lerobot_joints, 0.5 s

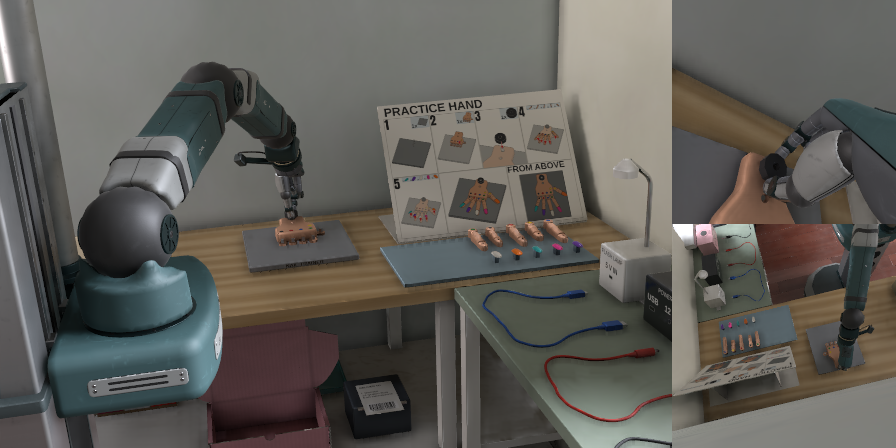R joints -68 64 53 25 0, 331 720 55, 0 0 -100, 37 93 0, 12, tips 12 29 124, 17 66 126, 7 45 69. Torso joints 568. Base. Camera 169 -954 591, 14 94 -32, 98 -17 -6
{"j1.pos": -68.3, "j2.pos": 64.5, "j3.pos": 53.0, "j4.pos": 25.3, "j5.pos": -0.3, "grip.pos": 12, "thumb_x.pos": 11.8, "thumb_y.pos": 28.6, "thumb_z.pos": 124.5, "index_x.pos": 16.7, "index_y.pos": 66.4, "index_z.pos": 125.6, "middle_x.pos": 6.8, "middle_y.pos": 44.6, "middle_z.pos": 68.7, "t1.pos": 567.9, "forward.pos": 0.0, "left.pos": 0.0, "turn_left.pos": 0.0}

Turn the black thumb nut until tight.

{"j1.pos": -68.3, "j2.pos": 64.5, "j3.pos": 53.0, "j4.pos": 25.4, "j5.pos": -0.3, "grip.pos": 19, "thumb_x.pos": 7.0, "thumb_y.pos": 24.6, "thumb_z.pos": 124.6, "index_x.pos": 22.5, "index_y.pos": 69.4, "index_z.pos": 125.8, "middle_x.pos": 6.7, "middle_y.pos": 44.6, "middle_z.pos": 68.0, "t1.pos": 567.9, "forward.pos": -0.1, "left.pos": 0.0, "turn_left.pos": 0.0}
